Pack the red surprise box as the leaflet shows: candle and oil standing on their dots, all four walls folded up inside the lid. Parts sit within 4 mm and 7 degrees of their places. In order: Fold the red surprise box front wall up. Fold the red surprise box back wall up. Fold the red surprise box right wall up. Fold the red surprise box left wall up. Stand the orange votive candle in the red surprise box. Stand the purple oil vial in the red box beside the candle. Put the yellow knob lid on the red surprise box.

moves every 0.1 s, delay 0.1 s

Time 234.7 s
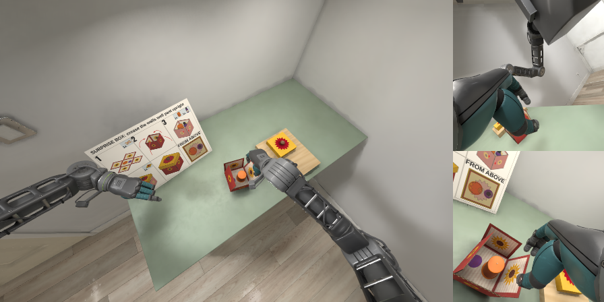C562 R530648310500600501474498597044t515517624i524576626m506576625r490540566e601632234 L434636277560579489423561515020t515477624i515428626m506457574r490459566e357571219 E500562

R564500507498505507500e544475469
R565501508498505507500
R565500509499505507500
R564501508499505507500
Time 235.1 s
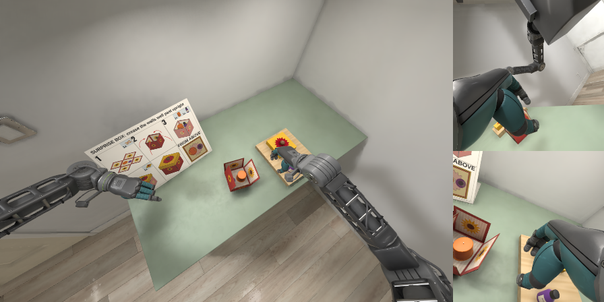C562 R555648313490599499481499598044t515517624i524576626m506576625r490540566e619622222 L434636277560579489423561515020t515477624i515428626m506457574r490459566e357571219 E500562

R563504509498505506500
R551511510498504505500
R527522510
R507524507500501501500
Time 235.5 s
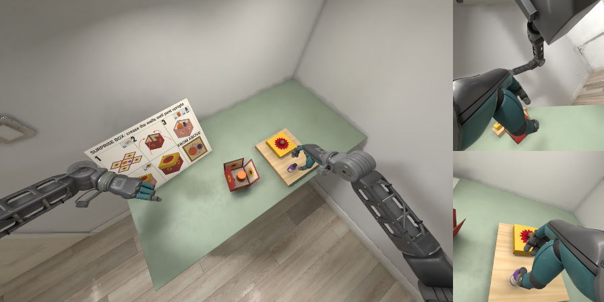C562 R578650317482598498487500599044t515517624i524576626m506576625r490540566e628613212 L435637277560579489423562515020t515477624i515428626m506457574r490459566e357571219 E500562

R498515504
hold
hold
R500500500
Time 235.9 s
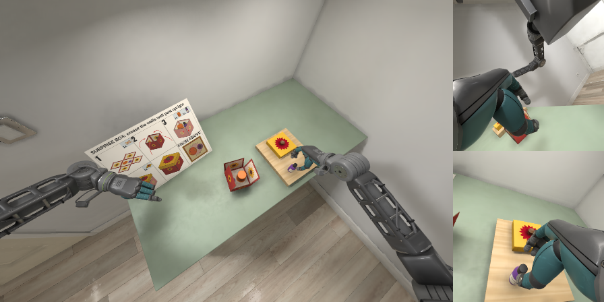C562 R578656319481598498487499599044t515517624i524576626m506576625r490540566e627615212 L434636277560579489423561515020t515477624i515428626m506457574r490459566e357571219 E500562

R500503498
R501509496
R501514495
R501518497
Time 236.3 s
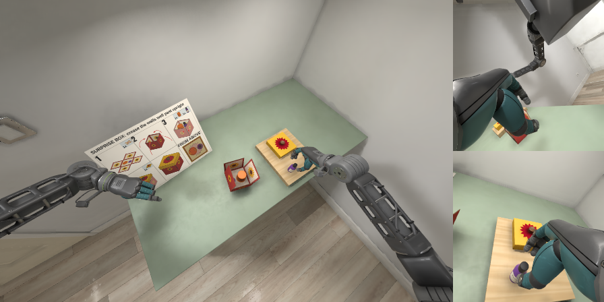C562 R578659317481598498488499599044t515517624i524576626m506576625r490540566e627615211 L434636277560579489423561515020t515477624i515428626m506457574r490459566e357571219 E500562

R500520499
R500520500
R500517500t500502500i500498500
R500512500t500508499i499496499m500497499r500500499
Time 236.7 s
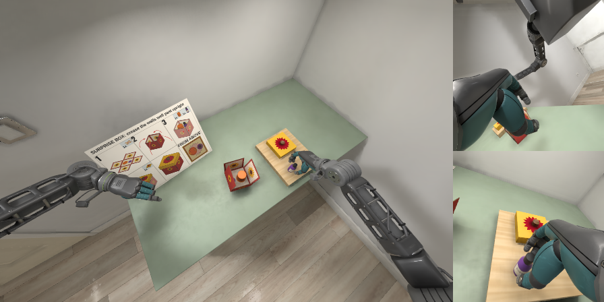C562 R579666317481598498487499599044t515517624i524576626m506576625r490540566e625618210 L434636277560579489423561515020t515477624i515428626m506457574r490459566e357571219 E500562

R500507500t500503500i500498500m500499500r500499500
Rt500508499i499496499m500496499r500500498
Rt500500501i500499500m500500501r500500501
Rt500506499i500497500m500497500r500501499
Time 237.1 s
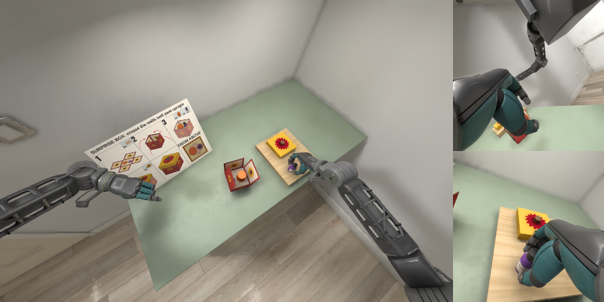C562 R578668317481598498488499599034t515524624i523572625m506573624r490540565e624618210 L434636277560579489423561515020t515477624i515428626m506457574r490459566e357571219 E500562

Rt500506501i501493501m500493501r500500501
Rt500510500i500489500m500489500
Rt500508500i500488500m500489500
Rt500501499i499499499m500501499
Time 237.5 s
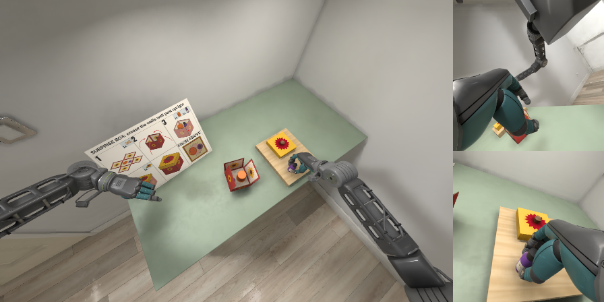C562 R578668317481598498488499599022t515529625i524566626m506566626r490540566e624618210 L434636277560579489423561515020t515477624i515428626m506457574r490459566e357571219 E500562

Rt501507497i499499498m500500498r500500498
Rt501514495i499497497m500498497r500500497
Rt501515495i499494498m500495498
Rt501513496i499492498m500494498r500500497
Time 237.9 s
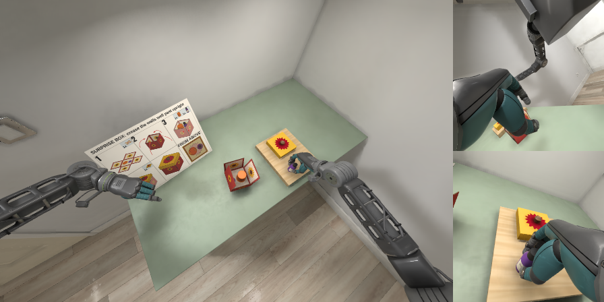C562 R578668317481598498488499599021t515531623i524567625m506567624r490540563e624618210 L434636277560579489423561515020t515477624i515428626m506457574r490459566e357571219 E500562

R500495500r500500497
R500488500i499491498m500493498
R500475500r500500497
R500464500t501513496
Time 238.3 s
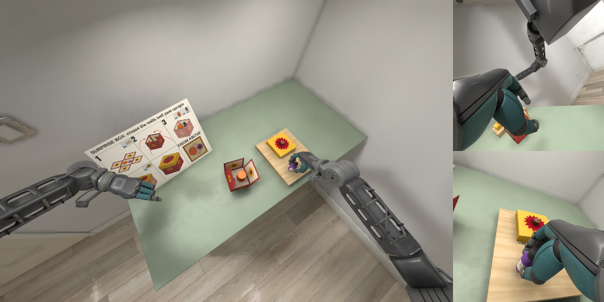C562 R578664317481598498488499599021t515531623i524566625m506567624r490540560e626617210 L434636277560579489423561515020t515477624i515428626m506457574r490459566e357571219 E500562

R500457501r500501497
R500457501
R499470500
R500487499r500501499
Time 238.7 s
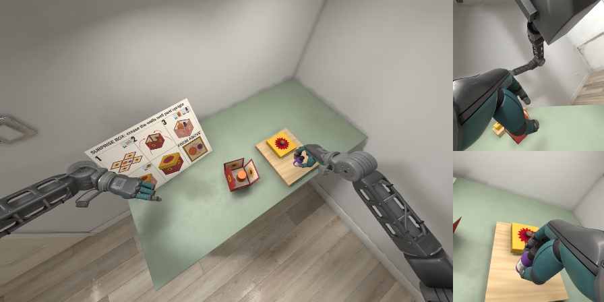C562 R578649317481598499488499599021t515531623i524566625m506567624r490541557e628612212 L434636277560579489423561515020t515477624i515428626m506457574r490459566e357571219 E500562

hold
R500500500
R498500501r499501499
R484499498500499500500
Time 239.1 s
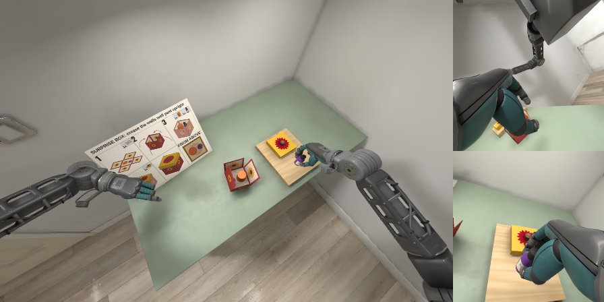C562 R578647317481598498487499599021t515531623i524566625m506567624r490542557e629611212 L434636277560579489423561515020t515477624i515428626m506457574r490459566e357571219 E500562

R467499495500498500500
R450499492501496500500
R441499491501496500500
R437499490500495500500
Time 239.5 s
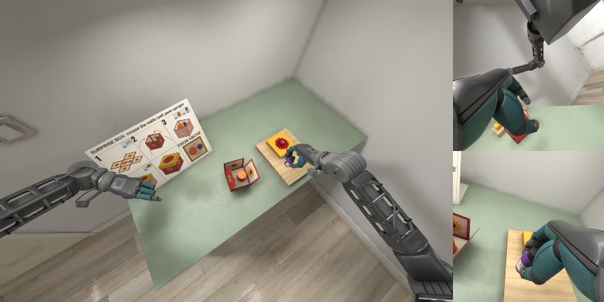C562 R561647314481598498483499599021t515531623i524566625m506567624r489543556e624618217 L434637277560579489423561515020t515477624i515428626m506457574r490459566e357571219 E500562

R437498490500495499500
R437498490500495499500
R437498490501496500500
R437498490501495500500
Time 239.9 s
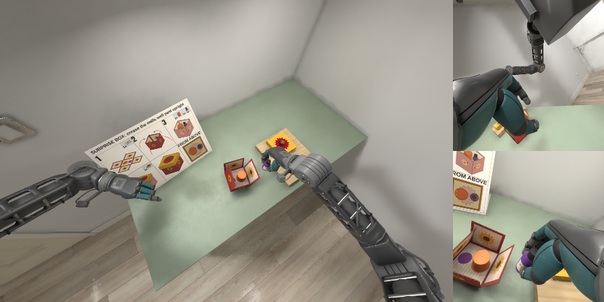C562 R535646310483598497477499597021t515531623i524566625m506567624r489543556e611627227 L434636277560579489423561515020t515477624i515428626m506457574r490459566e357571219 E500562

R438498491500495500500
R447499492500496500500
R459499494500497500500
R477499496
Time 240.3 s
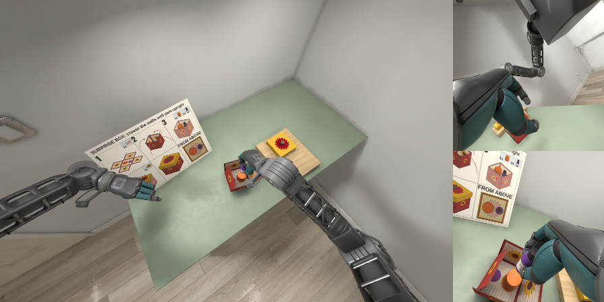C562 R513646307483599497471498596021t515531623i524566625m506567624r489543556e597633235 L434636277560579489422561515020t515477624i515428626m506457574r490459566e357571219 E500562

hold
R500500500
hold
R500501500
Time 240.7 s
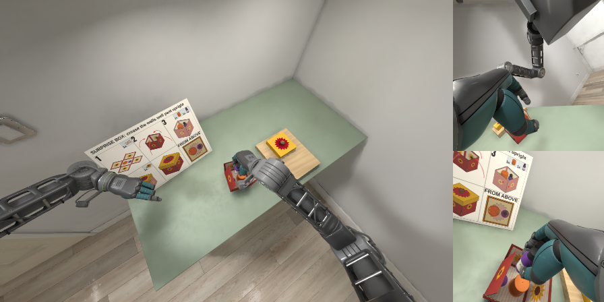C562 R511646307483599496471499596021t515531623i524566625m506567624r489543556e595634236 L434636277560579489423561515020t515477624i515428626m506457574r490459566e357571219 E500562

R499508499
R499517498
R499523498
R498524499
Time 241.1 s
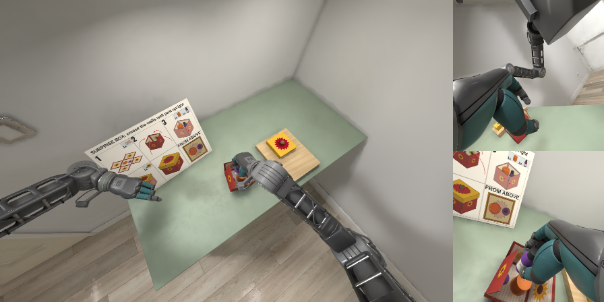C562 R511650306483599496471499596021t515531623i524566625m506567624r489543556e595635235 L434636277560579489423561515020t515477624i515428626m506457574r490459566e357571219 E500562

R488516497
R478507493
R478500494
R488500497
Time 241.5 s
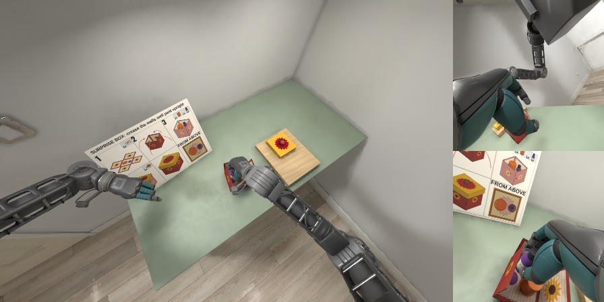C562 R504655304483598496471498596021t515531623i524566625m506567624r489543556e591637233 L434636277560579489422561515020t515477624i515428626m506457574r490459566e357571219 E500562

R502503500
R508509502
R508519502
R503529501
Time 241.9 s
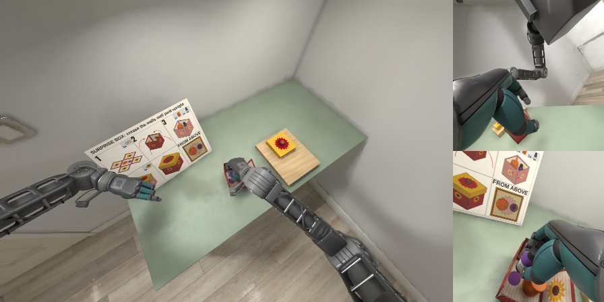C562 R505659305483599496471499596021t515531623i524566625m506567624r489543556e592637231 L434636277560579489423561515020t515477624i515428626m506457574r490459566e357571219 E500562

R501532500t502513496
R500530500
R500522500
R500514500
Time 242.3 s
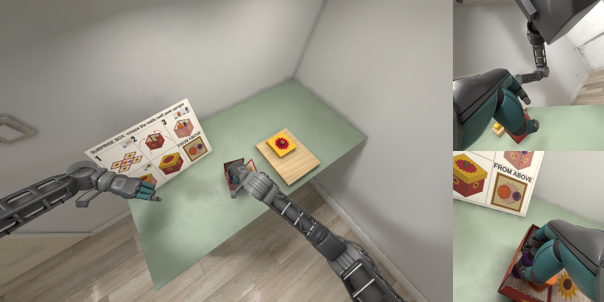C562 R506670305483599496471499596021t516531623i524566625m506567624r489543556e592638228 L434636277560579489423561515020t515477624i515428626m506457574r490459566e357571219 E500562

R500506500
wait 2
R500500500
R500501501
R500502502
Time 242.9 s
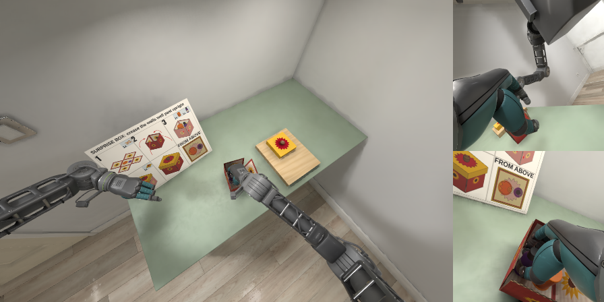C562 R506673304483599496471498596021t516531623i524566625m506567624r489543556e592639227 L434636277560579489423561515020t515477624i515428626m506457574r490459566e357571219 E500562

R500503502
R500504501
R500504500
R500505500
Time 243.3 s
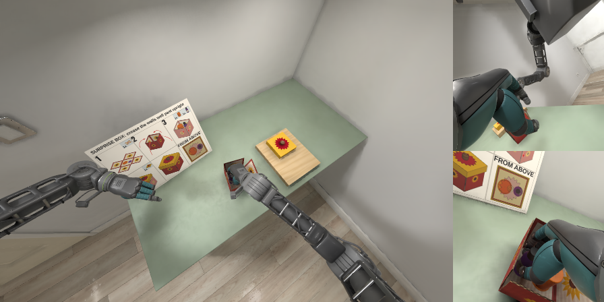C562 R506674305483598496471499596021t516531623i524566625m506567624r489543556e592639227 L434636277560579489423561515020t515477624i515428626m506457574r490459566e357571219 E500562

R500500500
hold
hold
hold
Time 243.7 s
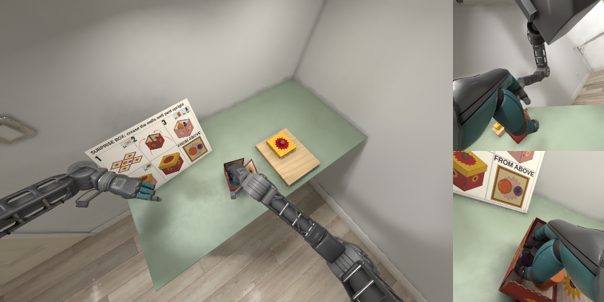C562 R506674305483598496471498596021t516530623i524565625m506566624r489543556e592639227 L434637277560579489423561515020t515477624i515428626m506457574r490459566e357571219 E500562

hold
hold
Rt501508498i499495499m500497499
Rt500501500i500499500m500499500
Rt500498500i500502500m500502500
Rt500496500i500504500m500504500
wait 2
Rt500497500i500502500r500498504
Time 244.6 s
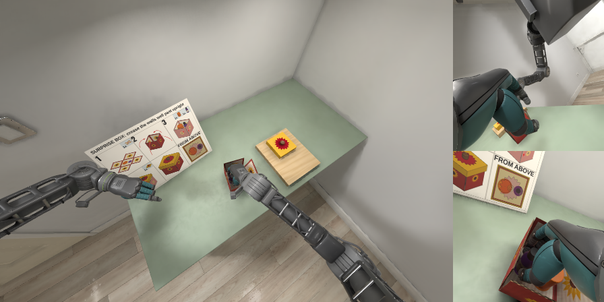C562 R506674305483599496471499596029t516526624i524569625m506570624r489543556e592639227 L434636277560579489423561515020t515477624i515428626m506457574r490459566e357571219 E500562

Rr500499505
R500496500t499497501m500501501r500500506
R500486500r501499506
R500473500
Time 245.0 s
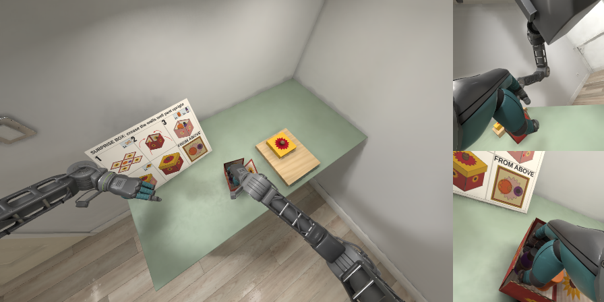C562 R506673305483598496471499596033t515523624i524571625m506571625r489542561e592639227 L434636277560579489423561515020t515477624i515428626m506457574r490459566e357571219 E500562

R500460500r501499503
R500452500r500500502
R500449500r500500501
R500457500
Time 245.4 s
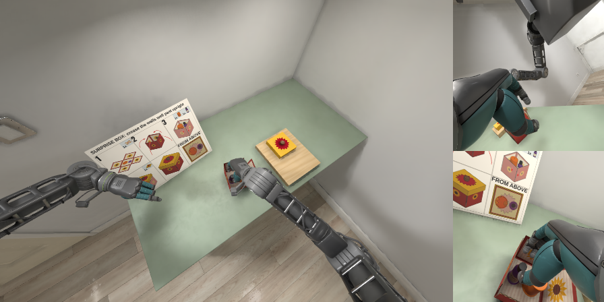C562 R506657305483598497471498596034t515522625i524571625m506571625r490541566e592638231 L434636277560579489423561515020t515477624i515428626m506457574r490459566e357571219 E500562

R500476500
hold
R500500500
hold
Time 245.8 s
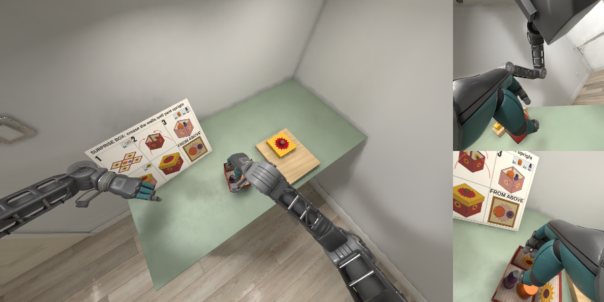C562 R506648305483599496471498596034t515522625i524571625m506571625r490541566e591636236 L434636277560579489423561515020t515477624i515428626m506457574r490459566e357571219 E500562

Rt500499500i499502501
Rt500494501i498509502m500493496
Rt500482502i496520502m499481482
Rt500472500i495528499m500473462
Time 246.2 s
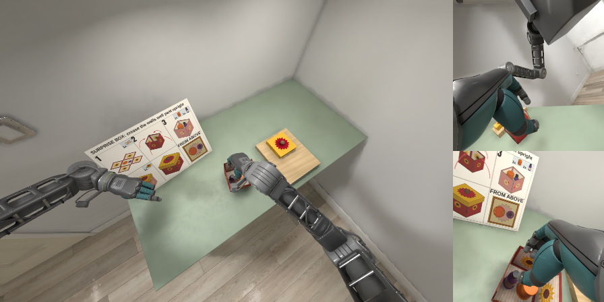C562 R506648305483599496471499596038t515519625i523577627m506567623r490541566e590636236 L434636277560579489423561515020t515477624i515428626m506457574r490459566e357571219 E500562

Rt500472497i494525496m500481460
Ri495515496m501492469
Rm501498487
Rm500499494
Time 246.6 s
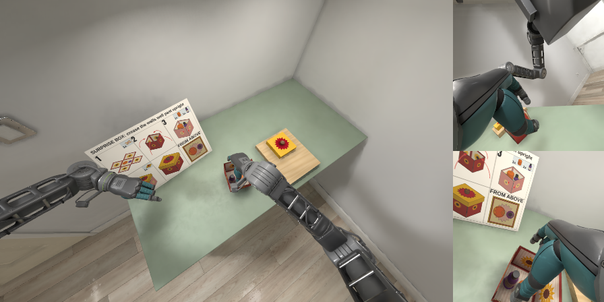C562 R506648305483599496471498596070t515490623i516605624m506544579r490541566e590636236 L434636277560579489423561515020t515477624i515428626m506457574r490459566e357571219 E500562

Rm500500497
hold
R505500503502497499500t500515502i499484502
R517500510505490497500t500517502i499482502
R531500519508483494500t501516501i500484501
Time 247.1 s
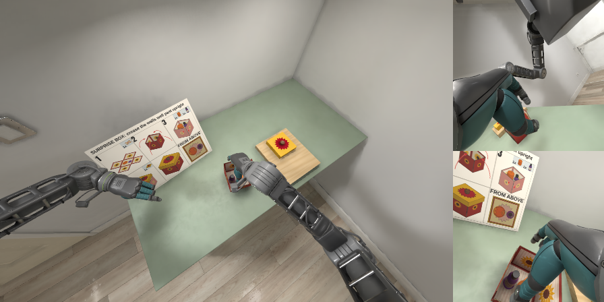C562 R507648306484599498468497595061t515495624i515597625m506544575r490541566e594635236 L434636277560579489422561515020t515477624i515428626m506457574r490459566e357571219 E500562

R542500525510478492500t500511500i500489500
R546501528512474492500t500511500i500489500
R548501529512473492500t500514500i500488500
R549501529512473492500i500490500
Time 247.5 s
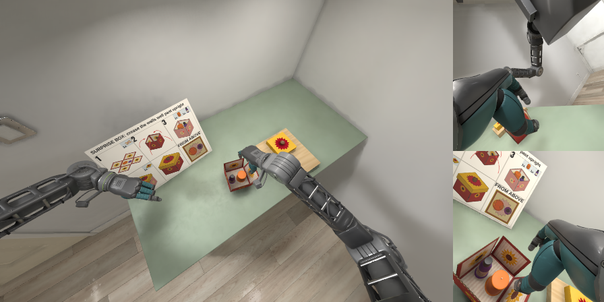C562 R521648315493599507443490581039t515509625i515582626m506544575r490541566e606627236 L434636277560579489423561515020t515477624i515428626m506457574r490459566e357571219 E500562

R549501529512473492500t500508500
R549501529513473492500t500502500
R549501529513473491500t500498500
R549501529513473491500t500503499i500494499m500500499
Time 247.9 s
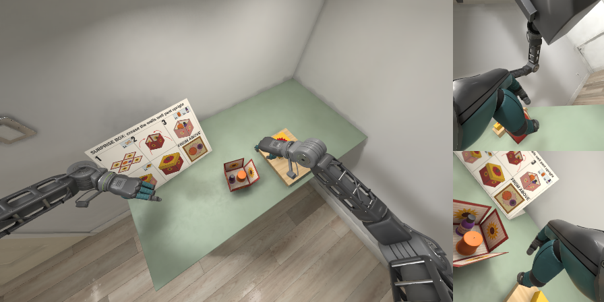C562 R541649327498597523416486552023t515520625i515573626m506544575r490541566e619615236 L434636277560579489423561515020t515477624i515428626m506457574r490459566e357571219 E500562

R549502529512472491500t500502500i500499500m500500499
R548504529512473492500t500506499i500495499
R544511531511475492500t500501500i500502500m500500501
R534519530509480493500t500499500
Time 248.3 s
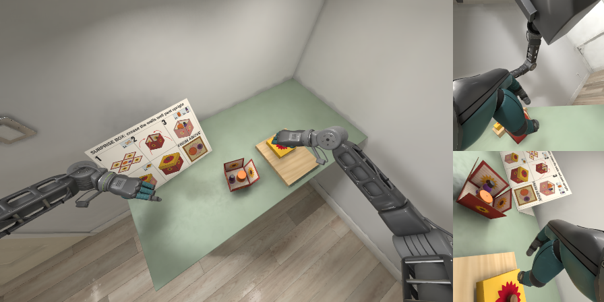C562 R564650342497591541401492510018t515523624i515570625m506543574r490541566e621609240 L434637277560579489423561515020t515477624i515428626m506457574r490459566e357571219 E500562

R518525524506488496500
R504524515
R499515507
hold
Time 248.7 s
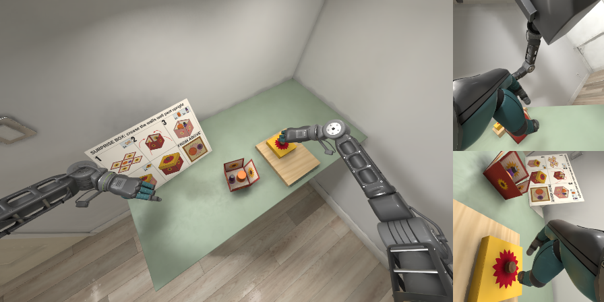C562 R570658350494588547400496495021t515522624i515572625m506543575r490541566e616611245 L434636277560579489422561515020t515477624i515428626m506457574r490459566e357571219 E500562

hold
hold
R502508499t500502500i500499500
R505516500t500507499i500494499m500500498r500500499
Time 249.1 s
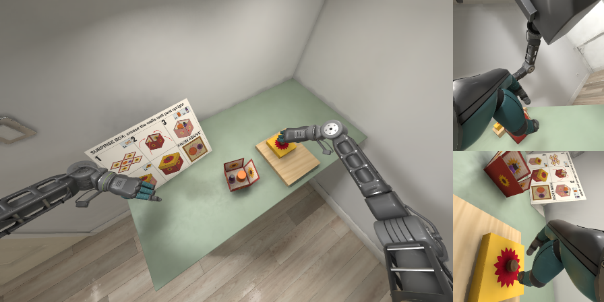C562 R570659351495588547400497496021t515522624i515572625m506543575r490541566e615612246 L434636277560579489423561515020t515477624i515428626m506457574r490459566e357571219 E500562

R504520500t500503500i500498500m500500499r500499500
R502517500t500499500i500501500
R500511500m500500501r500500501
hold
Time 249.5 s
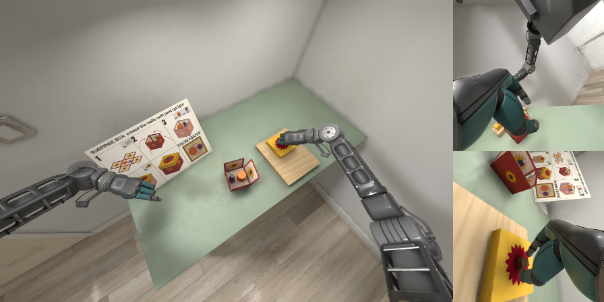C562 R572665351495588547400497496016t515525624i515570625m506543573r490540566e614614246 L434636277560579489423561515020t515477624i515428626m506457574r490459566e357571219 E500562

hold
hold
R500501500
R500503500
R500505500
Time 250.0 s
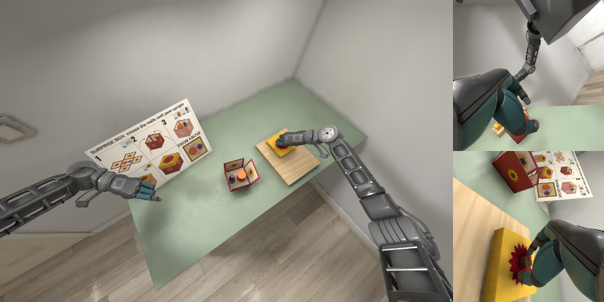C562 R572667351495588547400497496020t515523624i515571625m506543574r490540566e613614246 L434636277560579489423561515020t515477624i515428626m506457574r490459566e357571219 E500562

R500500500
hold
Rt501499500
hold
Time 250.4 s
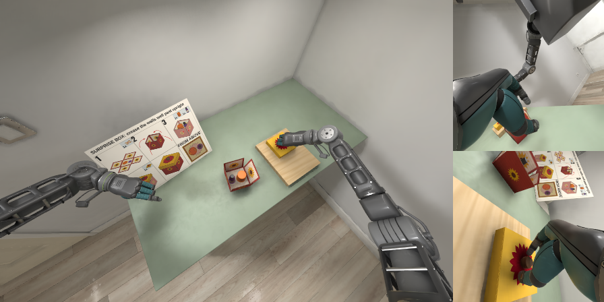C562 R572667351495588547400497496020t515522624i515571625m506543574r490540566e613614246 L434636277560579489423561515020t515477624i515428626m506457574r490459566e357571219 E500562

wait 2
Rt500502501i499498501
Rt500511500i500490500
Rt500511500i500489500
Rt501505499i501495499
Rt501509497i501490497m500500498r500500498
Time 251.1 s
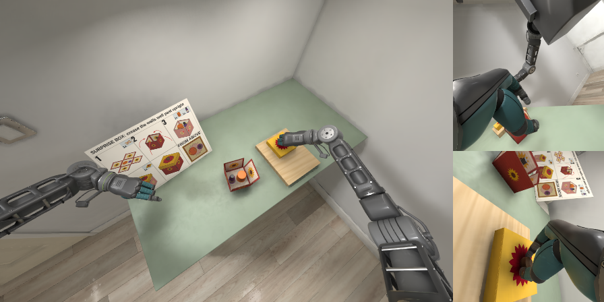C562 R572667351495588547400497496009t514530624i515564626m506543574r490540566e613614246 L434636277560579489423561515020t515477624i515428626m506457574r490459566e357571219 E500562

Rt502516495i502484495m500500497r500500497
Rt502517495i503484495
R500495500t502517495i503484495m500500497r500500497
R500489500t502518494i503484494m500500497r500500497
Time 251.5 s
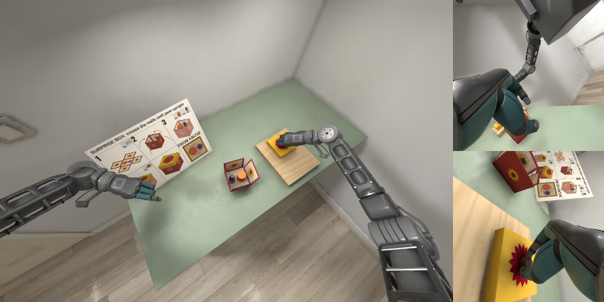C562 R572666351495588547400497496007t515531624i517562625m506544571r490540563e613614246 L434636277560579489423561515020t515477624i515428626m506457574r490459566e357571219 E500562

R500476500m500500497
R500464500m500500497r500500497
R501454500
R501452501t502517495m500500497r500501497
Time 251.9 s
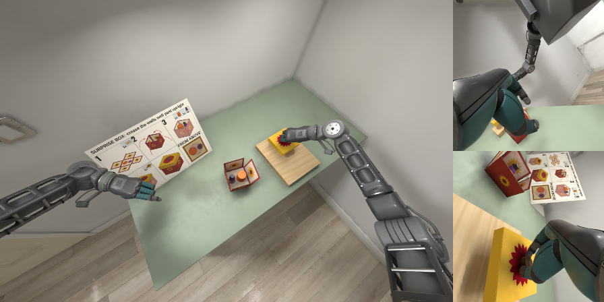C562 R572656351495588547400497496007t515532624i516563625m506544568r490540560e615612246 L434636277560579489423561515020t515477624i515428626m506457574r490459566e357571219 E500562

R500465500
R499484500m500500497r500501498
hold
Rm500501498r500501498
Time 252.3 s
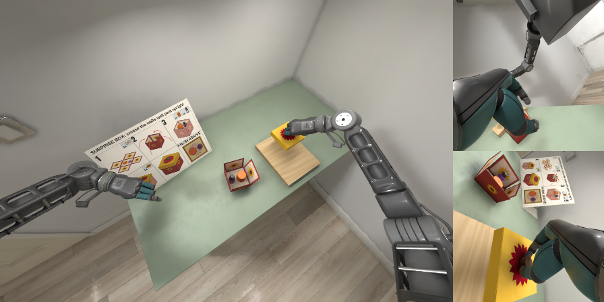C562 R572644351495588547400497496007t515532624i516563625m506544564r490542557e618607246 L434636277560579489423561515020t515477624i515428626m506457574r490459566e357571219 E500562

R500500500
R489499492500502499500
R474498482499504498500
R460498472499506496500
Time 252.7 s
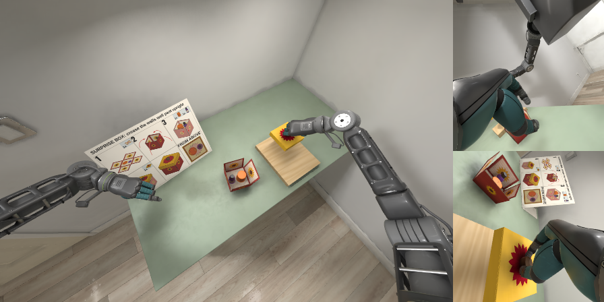C562 R569644349497588547400498497007t515532624i516563625m506545563r490542556e618608246 L434636277560579489423561515020t515477624i515428626m506457574r490459566e357571219 E500562

R453497468499507496500t502515495i502485495r499501500
R449496465499507496500t501511497i500489497m500501499
R448495465499507496500t502514496i501486496
R447496464499507496500t502516495i502484495
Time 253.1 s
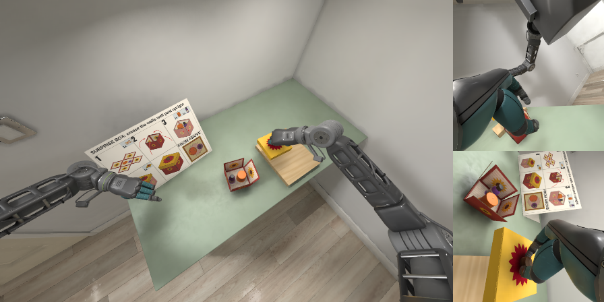C562 R548642334508589545400505508008t515532624i515563625m506545562r489543556e620609242 L434636277560579489423561515020t515477624i515428626m506457574r490459566e357571219 E500562

R448496464498507496500t502518494i503482493
R449496465498508496500t502520493i504480492
R448496466499508496500
R446500470498507495500i503481493
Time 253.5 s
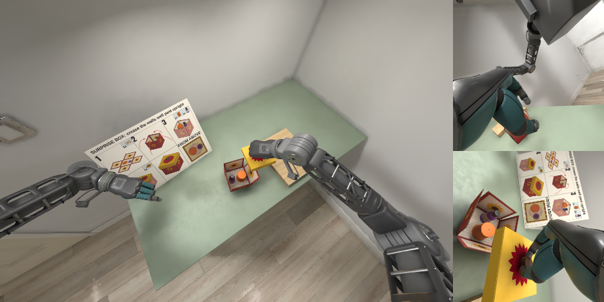C562 R527641319518589542402511518007t515532624i517562625m506546562r489543556e613615246 L435637277560579489423561515020t515477624i515428626m506457574r490459566e357571219 E500562

R444504476497505494500
R450507486497502494500
R460508492497501494500t502518494i502483494
R477506497t501512497i501489497
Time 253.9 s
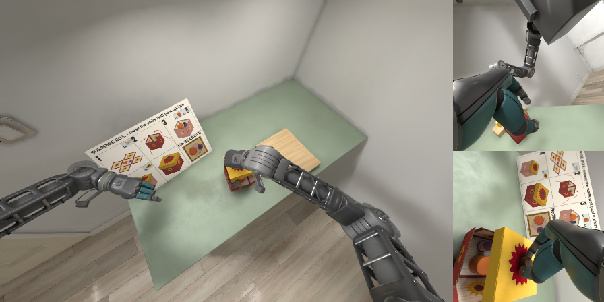C562 R508643312527589537405520522007t515532624i516562625m506546562r489543556e596620256 L434636277560579489422561515020t515477624i515428626m506457574r490459566e357571219 E500562

R490503499t501508498i501492498
hold
hold
R501509499498496498500
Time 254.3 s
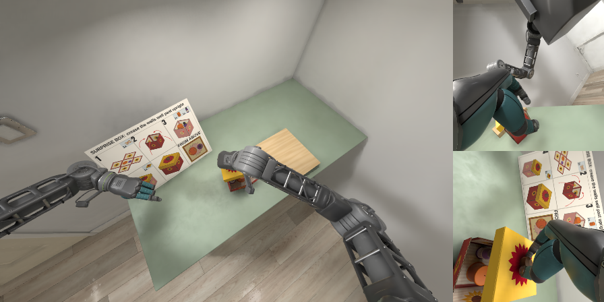C562 R505644312529589537405521522008t516531624i515563625m506546562r489543556e593621257 L434636277560579489423561515020t515477624i515428626m506457574r490459566e357571219 E500562

R502517498496494497500
R505516496497495498500
R508509493499498499500
R510503490
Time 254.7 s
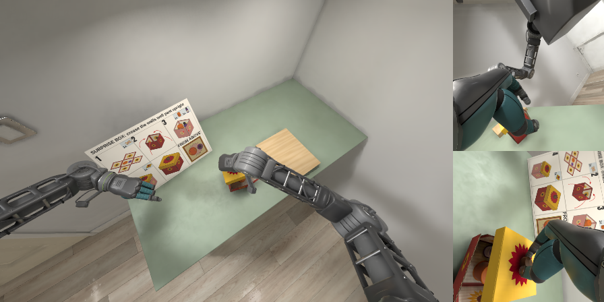C562 R506649311529589535404525516008t516531624i515563625m506546562r489543556e594621256 L434636277560579489423561515020t515477624i515428626m506457574r490459566e357571219 E500562

R509501490
R507500494
R504499497500500501500
R504494499503500507500t499508498
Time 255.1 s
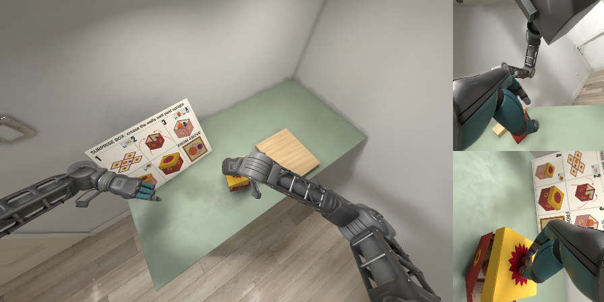C562 R510650307529589536404525516008t516531624i515563625m506546562r489543556e598621253 L434636277560579489423561515020t515477624i515428626m506457574r490459566e357571219 E500562

R507490498507500514500
R517493495509500517500
R528497493509500516500t501510497i502490497
R537500491508500516500t501512496i502488496
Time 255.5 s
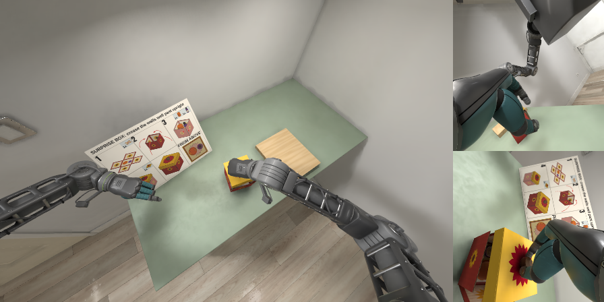C562 R514647306513589544402506517008t514531624i515563625m506546562r489543556e607621245 L434636277560579489423561515020t515477624i515428626m506457574r490459566e357571219 E500562

R540502491508500517500t501510497i502490497
R530508492509500517500t501512496i501488496
R515512495509499516500t501514496i502486496
R495510498506499511500t501516495i502484495
